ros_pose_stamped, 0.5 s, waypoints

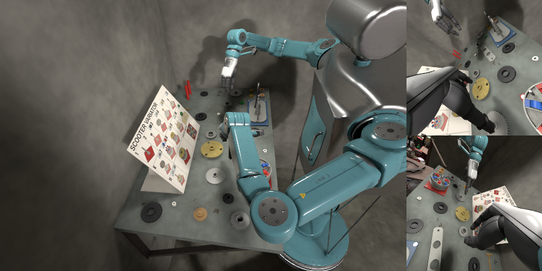R 459 -241 223, 0 0 -100, 42 91 0, 10, tips 15 29 125, 15 65 126, 6 43 74. L 451 51 146, 12 6 -99, -36 93 1, 71, tips 15 12 123, 15 -106 124, 7 -44 74. Base. Camera 373 621 757, 20 -70 -69, -98 -17 -12
right_pose: {position: {x: 0.4588, y: -0.2409, z: 0.2233}, orientation: {x: -0.215, y: -0.977, z: -0.002, w: 0.000}}
right_gripper: {position: 0.0098}
right_thumb: {thumb_x: 0.0150, thumb_y: 0.0292, thumb_z: 0.1247}
right_index: {index_x: 0.0149, index_y: 0.0648, index_z: 0.1259}
right_middle: {middle_x: 0.0061, middle_y: 0.0432, middle_z: 0.0741}
left_pose: {position: {x: 0.4507, y: 0.0509, z: 0.1461}, orientation: {x: -0.183, y: 0.981, z: 0.018, w: 0.064}}
left_gripper: {position: 0.0712}
left_thumb: {thumb_x: 0.0147, thumb_y: 0.0115, thumb_z: 0.1231}
left_index: {index_x: 0.0152, index_y: -0.1056, index_z: 0.1237}
left_middle: {middle_x: 0.0066, middle_y: -0.0437, middle_z: 0.0738}
base: {forward: 0.0000, left: 0.0000, turn_left: 0.000}

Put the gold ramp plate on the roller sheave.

right_pose: {position: {x: 0.4587, y: -0.2406, z: 0.2233}, orientation: {x: -0.212, y: -0.977, z: -0.002, w: 0.000}}
right_gripper: {position: 0.0106}
right_thumb: {thumb_x: 0.0152, thumb_y: 0.0298, thumb_z: 0.1248}
right_index: {index_x: 0.0148, index_y: 0.0637, index_z: 0.1258}
right_middle: {middle_x: 0.0060, middle_y: 0.0433, middle_z: 0.0739}
left_pose: {position: {x: 0.4686, y: 0.0309, z: 0.1336}, orientation: {x: -0.144, y: 0.989, z: 0.011, w: 0.037}}
left_gripper: {position: 0.0430}
left_thumb: {thumb_x: 0.0153, thumb_y: -0.0097, thumb_z: 0.1157}
left_index: {index_x: 0.0153, index_y: -0.0871, index_z: 0.1212}
left_middle: {middle_x: 0.0065, middle_y: -0.0437, middle_z: 0.0739}
base: {forward: -0.0002, left: -0.0001, turn_left: 0.000}
